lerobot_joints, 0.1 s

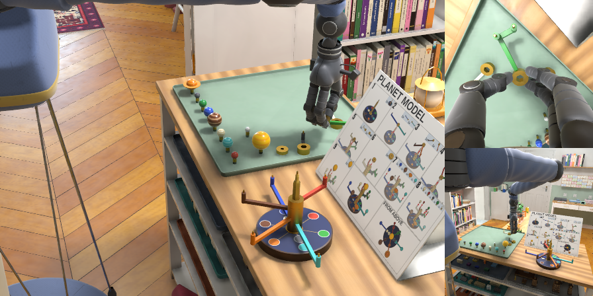R joints 93 18 -113 83 -68 5 -67, 840 -48 76, 0 0 -100, -74 -68 0, 21, tips 0 -22 175, 15 21 177, -15 23 177. Torso joints 775. Base. Camera 274 -1669 1047, 15 83 -53, 98 -18 -1
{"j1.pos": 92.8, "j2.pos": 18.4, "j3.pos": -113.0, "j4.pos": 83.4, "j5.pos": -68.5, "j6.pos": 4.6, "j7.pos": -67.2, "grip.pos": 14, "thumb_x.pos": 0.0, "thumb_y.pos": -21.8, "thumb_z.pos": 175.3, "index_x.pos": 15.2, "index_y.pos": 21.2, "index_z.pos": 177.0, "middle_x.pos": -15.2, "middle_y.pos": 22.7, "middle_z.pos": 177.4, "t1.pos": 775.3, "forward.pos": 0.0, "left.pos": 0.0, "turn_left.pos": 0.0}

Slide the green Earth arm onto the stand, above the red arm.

{"j1.pos": 94.2, "j2.pos": 22.4, "j3.pos": -111.9, "j4.pos": 91.3, "j5.pos": -69.8, "j6.pos": 3.0, "j7.pos": -63.1, "grip.pos": 4, "thumb_x.pos": 0.0, "thumb_y.pos": 2.2, "thumb_z.pos": 164.8, "index_x.pos": 15.2, "index_y.pos": 3.5, "index_z.pos": 170.1, "middle_x.pos": -15.2, "middle_y.pos": 2.7, "middle_z.pos": 169.5, "t1.pos": 775.7, "forward.pos": 0.0, "left.pos": 0.1, "turn_left.pos": 0.0}
